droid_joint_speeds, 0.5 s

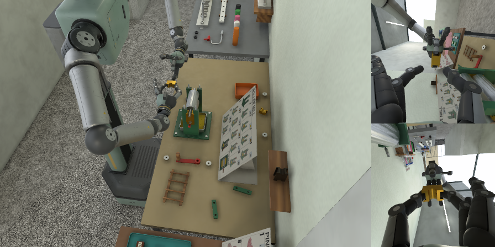R joints 51 62 -109 114 11 38 -48, 330 -36 328, 0 100 0, -100 0 1, 23, tips 0 -22 144, 23 79 145, 0 19 146, -23 77 145. L joints 59 61 -120 114 18 39 44, 330 45 335, 0 -100 1, 0 -1 -100, 40, tips 0 30 145, 23 -101 130, 0 -28 147, -23 -95 135. Torso joints 920. Base. Camera 595 -995 1277, -13 61 -78, 99 15 -5

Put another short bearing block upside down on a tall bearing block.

[-0.02, -0.08, 0.02, 0.00, 0.00, -0.07, 0.01, 0.93, 0.000, 0.000, 0.000, 0.000, 0.000, 0.000, 0.000, 0.002, 0.002, 0.000, 0.000, 0.000, 0.00, 0.00, 0.00, 0.00, 0.00, 0.00, 0.00, 0.68, 0.000, 0.000, 0.000, 0.000, 0.000, 0.000, 0.000, 0.000, 0.000, 0.000, 0.000, 0.000, 0.000, 0.000, 0.000, 0.000]
